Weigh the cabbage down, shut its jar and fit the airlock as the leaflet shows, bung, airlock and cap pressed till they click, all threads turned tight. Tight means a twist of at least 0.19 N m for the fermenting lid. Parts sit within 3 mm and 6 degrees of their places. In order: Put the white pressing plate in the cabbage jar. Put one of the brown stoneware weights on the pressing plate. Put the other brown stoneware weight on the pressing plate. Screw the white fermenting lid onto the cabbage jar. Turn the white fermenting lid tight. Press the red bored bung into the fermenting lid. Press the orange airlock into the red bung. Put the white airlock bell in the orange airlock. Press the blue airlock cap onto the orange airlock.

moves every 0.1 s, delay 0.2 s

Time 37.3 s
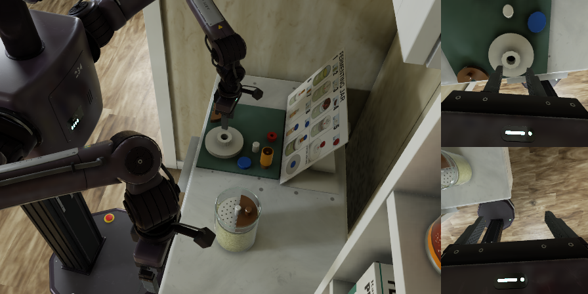C552 R476687323500600500477500403110e403610307 L510744467500600500462500407042e472643519

L490519553e469520526
L492516546e473517519
L493513537e480513513
L495509527
L497505518
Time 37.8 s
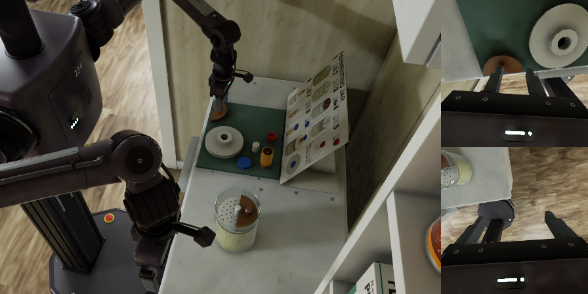C552 R476687324500600500477500403110e403610307 L506755496500600500463500407042e453655537

L498503511
L498501505
hold
hold
hold
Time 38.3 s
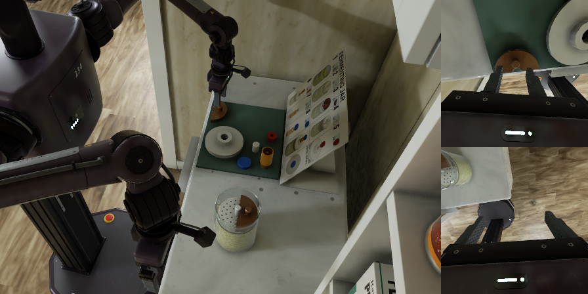C552 R476687324500600500477500403110e403610307 L505758503500600500463500407042e448658540

hold
L499499498
L499498497
L499498497
hold
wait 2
